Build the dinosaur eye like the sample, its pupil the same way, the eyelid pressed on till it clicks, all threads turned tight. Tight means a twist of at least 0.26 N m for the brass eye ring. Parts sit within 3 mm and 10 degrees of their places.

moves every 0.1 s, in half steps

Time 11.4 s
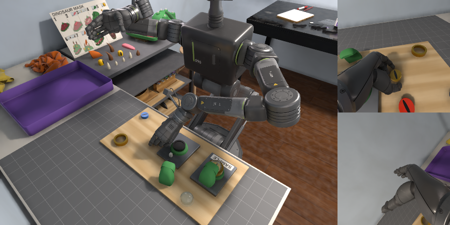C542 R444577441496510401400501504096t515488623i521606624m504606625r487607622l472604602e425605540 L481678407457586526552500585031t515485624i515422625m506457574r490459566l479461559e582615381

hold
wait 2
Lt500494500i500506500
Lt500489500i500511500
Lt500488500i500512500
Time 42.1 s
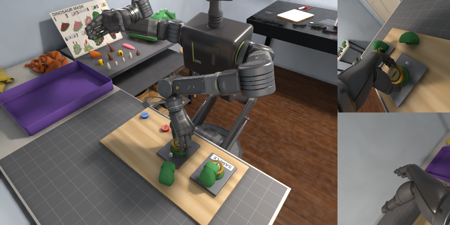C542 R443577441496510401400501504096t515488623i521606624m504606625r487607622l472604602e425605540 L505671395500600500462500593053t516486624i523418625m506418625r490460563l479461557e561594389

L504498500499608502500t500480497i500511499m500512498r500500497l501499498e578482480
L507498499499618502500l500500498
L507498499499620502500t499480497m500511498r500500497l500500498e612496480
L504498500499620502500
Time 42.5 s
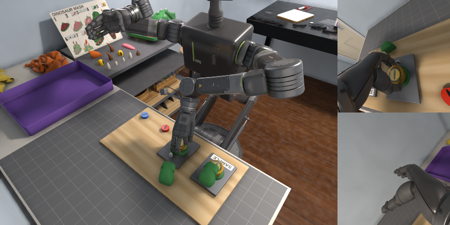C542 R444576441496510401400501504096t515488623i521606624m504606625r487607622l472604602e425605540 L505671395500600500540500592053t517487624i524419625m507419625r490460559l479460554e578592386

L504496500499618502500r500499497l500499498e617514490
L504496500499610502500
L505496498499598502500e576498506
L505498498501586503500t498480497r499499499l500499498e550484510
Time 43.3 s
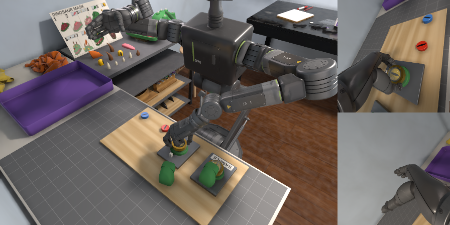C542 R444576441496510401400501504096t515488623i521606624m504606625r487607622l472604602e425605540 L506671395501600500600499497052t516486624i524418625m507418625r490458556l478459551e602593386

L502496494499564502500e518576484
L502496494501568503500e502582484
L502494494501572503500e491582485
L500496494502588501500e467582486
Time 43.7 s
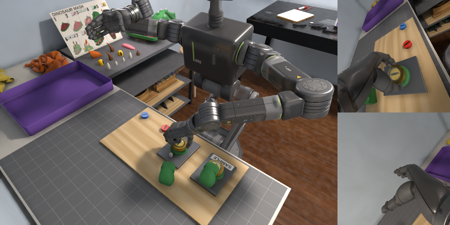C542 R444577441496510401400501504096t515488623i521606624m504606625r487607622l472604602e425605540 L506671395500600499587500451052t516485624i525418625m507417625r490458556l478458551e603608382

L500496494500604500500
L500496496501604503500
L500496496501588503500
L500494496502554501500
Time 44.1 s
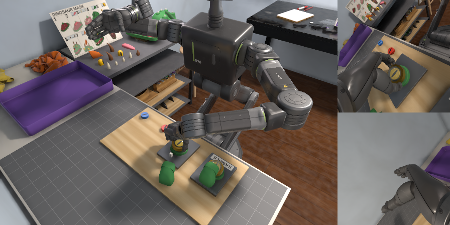C542 R444576441496510401400501504096t515488623i521606624m504606625r487607622l472604602e425605540 L506672395500600500540500409052t516485624i525418625m507417625r490458556l478458551e590617381

L501494498502524501500
hold
L502494496500500500500t497482497i498512499m500513498r500499500
hold
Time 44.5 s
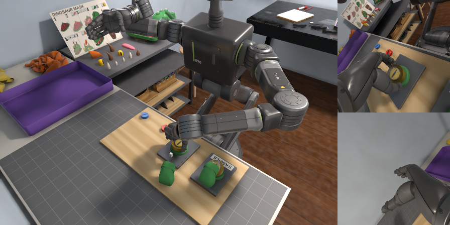C542 R444576441496510401400501504096t515488623i521606624m504606625r487607622l472604602e425605540 L506671395500600500535500406053t515484624i524417626m507416626r490457556l478458551e587618381

hold
L502498501
hold
L500498500500500500500
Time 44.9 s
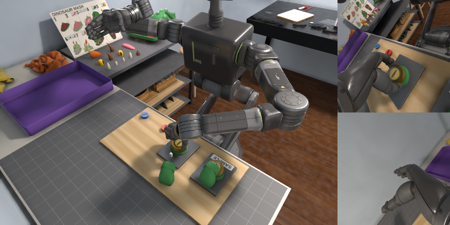C542 R444576441496510401400501504096t515488623i521606624m504606625r487607622l472604602e425605540 L506672395500600500535500406052t514485624i524418626m507416626r490457556l478458551e587618381

hold
L502498501
Lt500482497m499514497
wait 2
L499496497500498500500t501486498i499509499m500510498
L498494495502492501500t500495500i500503500m500503500
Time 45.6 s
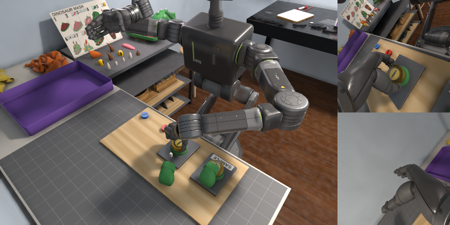C542 R444576441496510401400501504096t515488623i521606624m504606625r487607622l472604602e425605540 L506672395500600499535500406053t514485624i524418626m507417626r490457556l478458551e587618381

L498494495502480501500t500501500i500499500m500499500
L499496497502462501500i500499500m500499500
L501496498501434498500t499502500i499499500m500499500
L502496501501408498500t499503500i499499500m500499500e574480505
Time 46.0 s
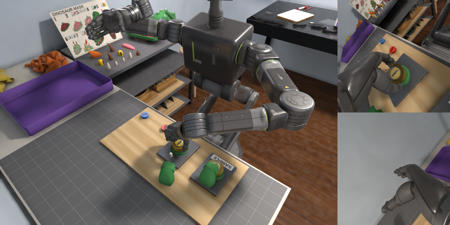C542 R444576441496510401400501504096t515488623i521606624m504606625r487607622l472604602e425605540 L506671394500600500557500418057t514486624i525414626m507414626r490457556l478458551e593618381

L504496502500402500500t500507500i499496500m500496500r500501501l500501501
L503496503502406501500r500500503l501502503e559462509
L503498503502412501500t501505500i499497500m499498500r500502506l501502505
L500496504502418501500t501502500i500501500m499501500r500501503l500501503
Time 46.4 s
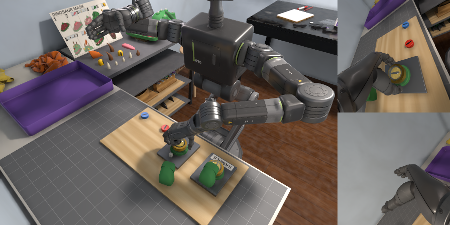C542 R444576441496510401400501504096t515488623i521606624m504606625r487607622l472604602e425605540 L506671394500600500595500469067t514493625i524410626m507411626r490458559l479460554e605611382

L500498504502424501500i500502500r500503504l500500502
L500498504501422498500r500502504l500500502e500498500
L503500503501418498500
L501498503500414500500
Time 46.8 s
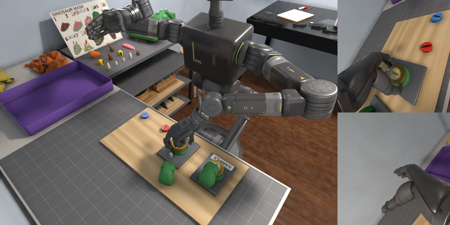C542 R444576441496510401400501504096t515488623i521606624m504606625r487607622l472604602e425605540 L506671395501600500598499522066t514494625i524412626m506412626r490461564l478461557e606610383

L499498502500404500500r500499501l500500502
L497496503500396500500r500499501
L497498503499390497500e396490494
L497498501499388497500l501500501
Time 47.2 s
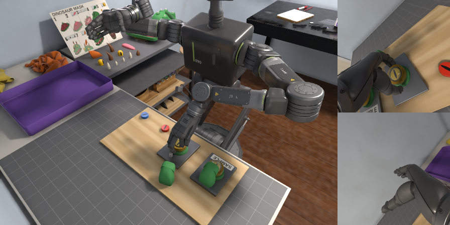C542 R444576441496511401400501504096t515488623i521606624m504606625r487607622l472604602e425605540 L506671395500600501562500579066t514494625i524412626m506412626r490460566l478461559e593610381

L499498502499388497500
L501502503501388498500e389500512
L499500502501388498500e390466524
L499498502502392496500e396434537
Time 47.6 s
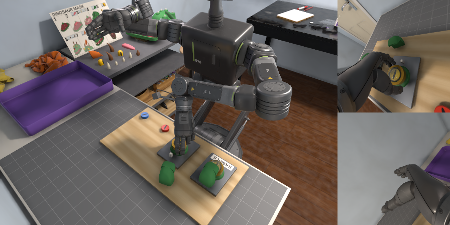C542 R444577441496511401400501504096t515488623i521606624m504606625r487607622l472604602e425605540 L505672395499600501490499600066t514494625i524412626m506412626r490460566l479461559e571607383

L499496502500402496500e411430541
L502496501499416497500e432442539
L502498501500448500500
hold
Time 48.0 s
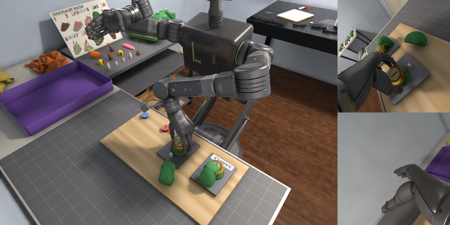C542 R443576441496510401400501504096t515488623i521606624m504606625r487607622l472604602e425605540 L505671395500600500438500579066t514494625i524412626m506412626r490460566l479461559e558596390

hold
L503498499
hold
Lt501495500i500505500m500506500
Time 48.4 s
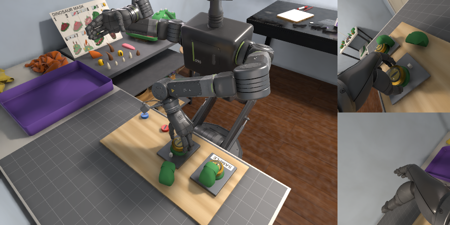C542 R444576441496510401400501504096t515488623i521606624m504606625r487607622l472604602e425605540 L505671395500600500437500578066t514494625i524412626m506412626r490460566l479461559e558596390

L502498501500502500500t501490500i500510500m500511500
L502498501500504500500t500499500i500502500m500504500
L502498501500508500500t500495500i500501500m500502499
L502498501500522500500t500487498i499505499m500505498r500500497l500500498e506490500
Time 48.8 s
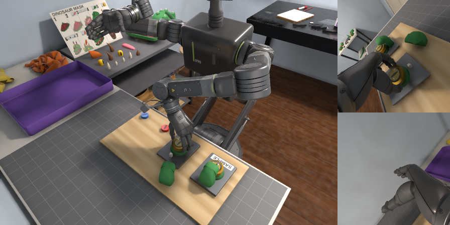C542 R444576441496510401400501504096t515488623i521606624m504606625r487607622l472604602e425605540 L505671395500600500441500580056t515488625i524417626m506418626r490460566l479461559e558596390

L502498501500544500500t501479497i499509499m500509498
L504498500499572502500i499509499m500509498r500500497l501500497
L504498500499598502500t501480497i499512499m500512498r500500497e565480484
L504498500499612502500r500500497l501499498
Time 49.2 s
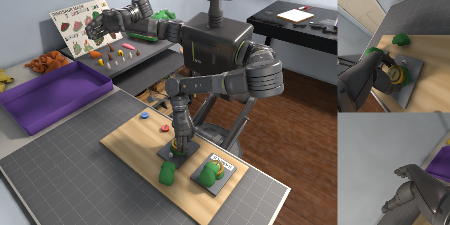C542 R443576441496510401400501504096t515488623i521606624m504606625r487607622l472604602e425605540 L505671395500600500491500600053t515487624i523419625m506419625r490460562l479461556e566593388

L504496500499620502500t501479497r500500497l500500498
L504498500499620502500i500510499m500510498r500500497l500500498e617508479
L504496500499622502500
L504496500499614502500t499479497r500499497l500499498e610508496
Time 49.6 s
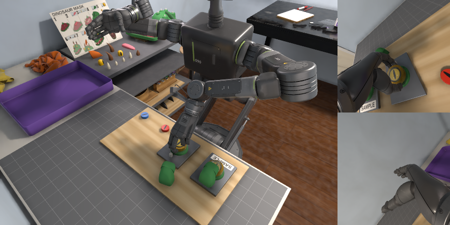C542 R444577441496510401400501504096t515488623i521606624m504606625r487607622l472604602e425605540 L505671395501600500566500575053t516487624i524418625m506419625r491460559l479460554e587594384

L504496500501602503500
L504496500501592503500e559488509
L503496499501580503500i499512499m500511498r499499499l500499499
L503496499499568502500
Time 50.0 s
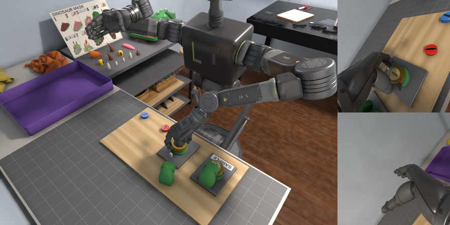C542 R444576441496510401400501504096t515488623i521606624m504606625r487607622l472604602e425605540 L506672395501600500597499522053t516486625i524418625m506418626r490459557l479459552e600592385

L502496496499560502500e516514498
L502496496499558502500t500481497m500512497r500498499l500499499e519540491
L502496496502562501500e514564486
L502496496502566501500e509576484
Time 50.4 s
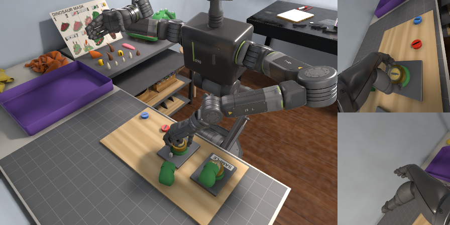C542 R444576441496510401400501504096t515488623i521606624m504606625r487607622l472604602e425605540 L506672395501600499598499480053t516486625i525418625m506418626r490457556l478458551e603599384

L502496496502568501500e494584484
L502494496502578501500e478584486
L502496496502596501500
L502496496502604501500
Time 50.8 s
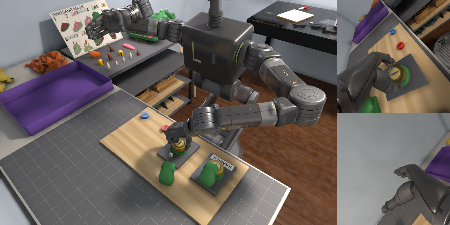C542 R444576441496510401400501504096t515488623i521606624m504606625r487607622l472604602e425605540 L506672395500600499571499429052t516485625i525417626m506418625r490457556l478458551e599614381

L500496496502596501500
L501494498502574501500
L501494498502538501500
hold
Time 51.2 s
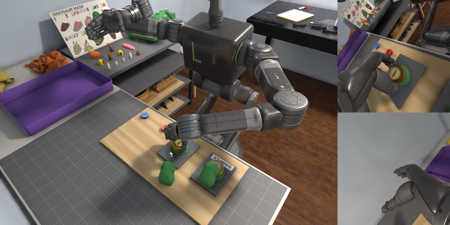C542 R443577441496510401400501504096t515488623i521606624m504606625r487607622l472604602e425605540 L506672395500600499535500406052t516485625i525417626m506418625r490457556l478458551e587618381

Lt498482497
hold
L502498501500500500500
hold
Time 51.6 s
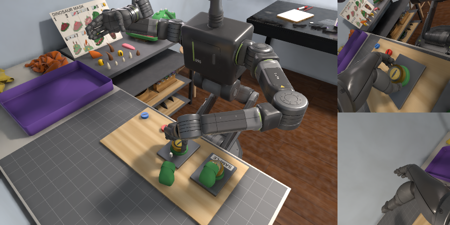C542 R444576441496510401400501504096t515488623i521606624m504606625r487607622l472604602e425605540 L506672395499600499535499406052t515485624i525417626m506418625r490457556l478458551e587618381

hold
hold
L502498501500500500500
hold
hold
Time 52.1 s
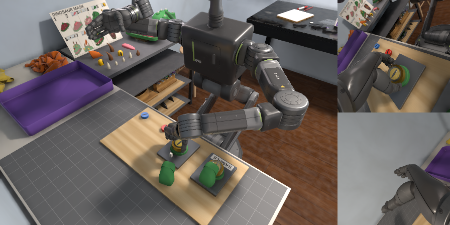C542 R444576441496510401400501504096t515488623i521606624m504606625r487607622l472604602e425605540 L506672395499600498535499406052t515485624i525417626m506418625r490457556l478458551e587618381

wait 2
L501496498503496499500t500491499i499506500m500506499
L502494496503492497500t500499500i500501500m500501500
L502494496505480498500t500501500i500499500m500499500
L501494498503462499500t500502500i500499500m500499500
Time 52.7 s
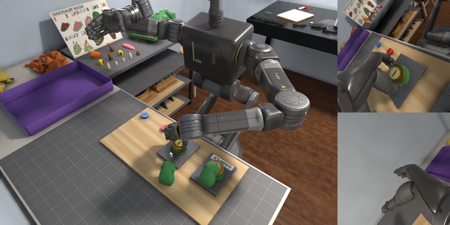C542 R443577441496510401400501504096t515488623i521606624m504606625r487607622l472604602e425605540 L506672394500600500542500409056t515486625i525415626m506415626r490457556l478458551e588618381

L503496499503432499500t500503500i500499500m500499500
L504496502501408498500t500503500i500498500m500498500e574480505
L504496502502402501500t500507500i499495500m500496500r500502504l500502503
L503496503502406501500t500505500r500501503l500501503e559462509
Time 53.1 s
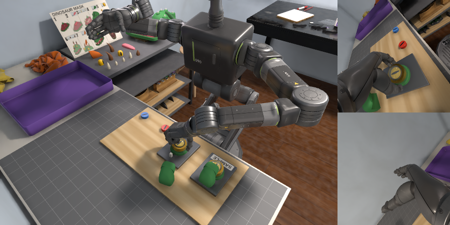C542 R444576441496510401400501504096t515488623i521606624m504606625r487607622l472604602e425605540 L506671394500600499585500448065t515492625i525411626m506412626r490458558l478459552e600615382

L502498505502412501500i499498500m500499500r500502507l501502505
L500498504502420501500i499502500m500501500r500500504l500501503
L500498504502426501500r500500504l500500503
L500500504501424498500i500502500r500500502l500500502e500496500
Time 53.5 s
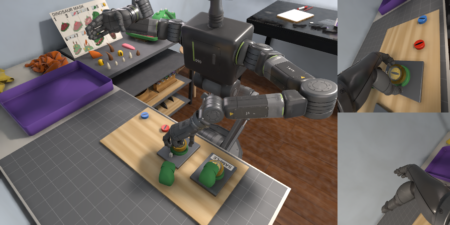C542 R444576441496510401400501504096t515488623i521606624m504606625r487607622l472604602e425605540 L506672395500600500600500500066t515493625i523412626m506412626r490459563l478460557e607609383

L500498504501418498500r500500502
L499498502500414500500l501500501
L499496502500406500500r500500502l501500501
L499498502500398500500r500501501
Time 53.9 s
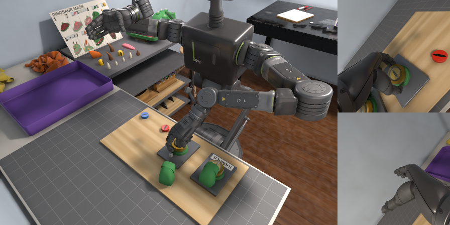C542 R444576441496510401400501504096t515488623i521606624m504606625r487607622l472604602e425605540 L506671395500600500582500558066t515493625i524412626m506412626r490459565l479460558e602609382

L499498502501392498500r500501501l500501501e403494494
L497498501501390498500
L497498501499390497500e383496505
L499500502499388497500l500500501e384500512
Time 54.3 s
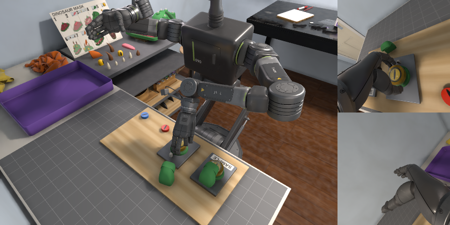C542 R444577441496510401400501504096t515488623i521606624m504606625r487607622l472604602e425605540 L505671395499600500521500598066t515493625i524412626m506412626r490460566l478461559e583609381

L499500502500388496500e389472523
L499498502502390496500e394442536
L499496502501400498500e412432539
L502496501499414497500e433444537
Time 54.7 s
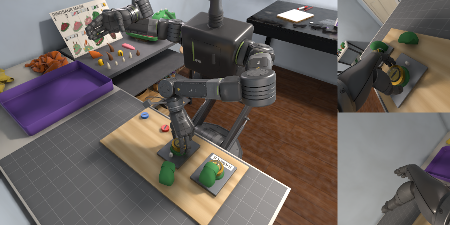C542 R443577441496510401400501504096t515488623i521606624m504606625r487607622l472604602e425605540 L505671395500600500451500587066t515493625i524412626m506412626r490460566l478461560e563600387

L502498501500446500500e459464526
hold
hold
hold
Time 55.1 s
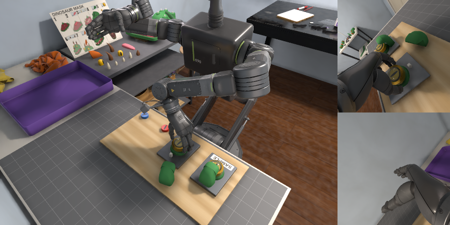C542 R444576441496510401400501504096t515488623i521606624m504606625r487607622l472604602e425605540 L505671395499600500438500578066t515493625i524412626m506412626r490460566l478461560e558596390

hold
Lt500496500i500504500m500505500
L503498499500504500500t500490500i500510500m500511500
L503498499500506500500t500495500i500506500m500507500
L502498501500512500500t500496500i500501500m500501499l501500499
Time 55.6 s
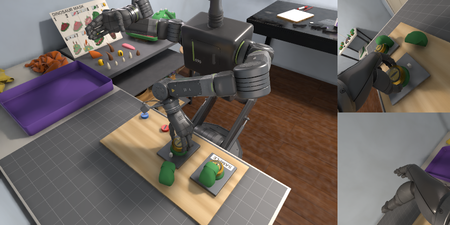C542 R444576441496510401400501504096t515488623i521606624m504606625r487607622l472604602e425605540 L505672395500600500439500579055t515489625i524418626m506418626r490460566l478461560e558596390

L501498503500532500500t501489499i499502499m500504498r500500497l501500497
L504498502500558500500t501481498i499506500m500508498
L504498500499586502500i499508499m500509498r500500497l501500497e556482484
L504496500499608502500t500480497i499511499m500512498r500500497l501500497
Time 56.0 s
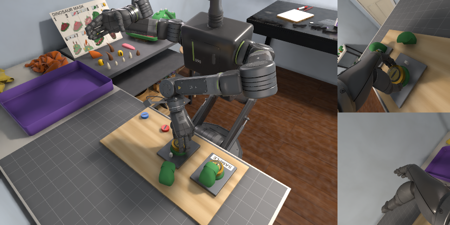C542 R443576441496510401400501504096t515488623i521606624m504606625r487607622l472604602e425605540 L505672395500600500471500596053t516486625i523418626m506418625r490460563l479461557e564594389

L504496500499618502500m500512498r500500497e598488478
L504496500499620502500r500500497l500500498
L504496500499622502500t499480496r500500497l500500498e622504484
L504496500499620502500
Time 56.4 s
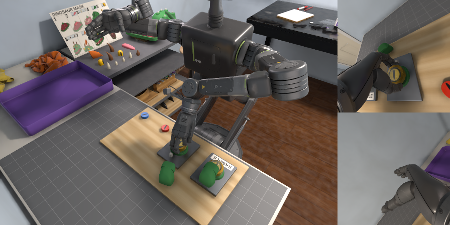C542 R444576441496510401400501504096t515488623i521606624m504606625r487607622l472604602e425605540 L505672395500600500550499587053t516486625i524419625m506419625r491460559l479461554e584593385

L504496500499608502500r500499498l500499498e600506498
L505496498501598503500e576498506
L505496498501586503500e546486510
L503496499501574503500t498481497i499511499r499499499l500499499
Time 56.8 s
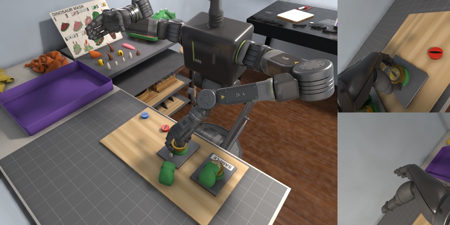C542 R444576441496510401400501504096t515488623i521606624m504606625r487607622l472604602e425605540 L506672395501600500594499534052t516485624i524418625m506418625r491459557l479460552e599593385

L503496499499562502500
L502494496499556502500e512518496
L502494496499558502500t498481497r500499499l500499499e518550488
L500494494502564501500e516580483
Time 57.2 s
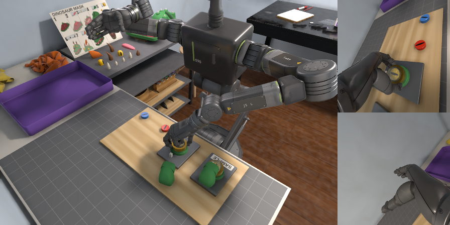C542 R444576441496510401400501504096t515488623i521606624m504606625r487607622l472604602e425605540 L506672395500600499600499493053t516486624i524418625m506418626r490458557l478459551e602596385

L500494494502568501500e505586483
L500494494501570503500e493580486
L500494494501584503500e469578487
L500494494500602500500
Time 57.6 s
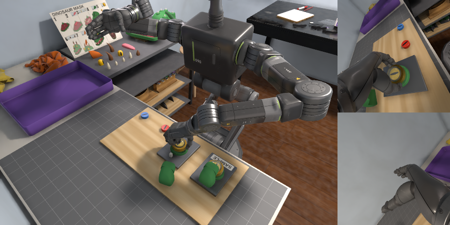C542 R444576441496510401400501504096t515488623i521606624m504606625r487607622l472604602e425605540 L506672395500600499584499446052t516485624i524418625m506417626r490458556l478458551e601611382

L500494496502606501500
L498494499502590501500
L498494499502558501500
L500494500502526501500
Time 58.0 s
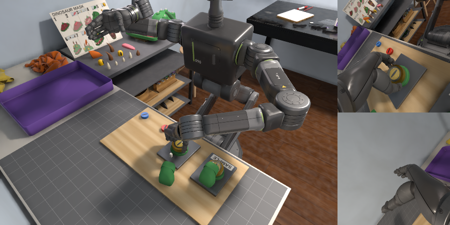C542 R444576441496510401400501504096t515488623i521606624m504606625r487607622l472604602e425605540 L506672394500600500538500407052t515485624i524418625m506418626r490458556l478458551e587618381

hold
hold
hold
L498494499500498500500t499489499i499507500m500508499
L498494499500494500500t500498500i500501500m500501500
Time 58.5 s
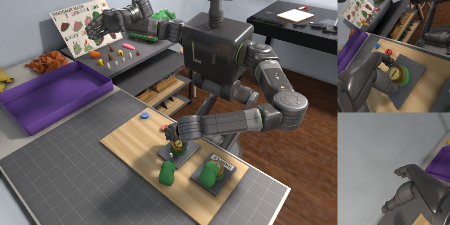C542 R444576441496510401400501504096t515488623i521606624m504606625r487607622l472604602e425605540 L506672394500600500535500406053t515486624i524418626m506417626r490458556l478458551e587618381

L500494500500482500500t500501500i500499500m500499500
L500494500502464501500t500501500i500499500m500499500e530490500
L500496500502432501500t500502500i499498500m500498500
L503496503501408498500t500502500i499498500m500497500
